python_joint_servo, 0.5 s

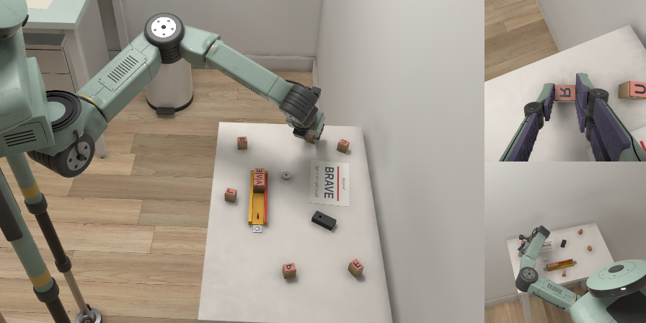R joints -38 107 101 94 108 84 -103, 860 17 40, 41 39 -83, 70 -72 0, 25. Torso joints 589. Base. Camera 313 -937 1052, 24 65 -72, 94 -34 0
arm.servo_j([-0.660, 1.868, 1.762, 1.646, 1.878, 1.470, -1.790])
arm.gripper.move(0.025)
torso.move(0.589)
base.move(0.000, 0.000, 0.000)

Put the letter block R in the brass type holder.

arm.servo_j([-0.667, 1.911, 1.720, 1.650, 1.832, 1.508, -1.777])
arm.gripper.move(0.022)
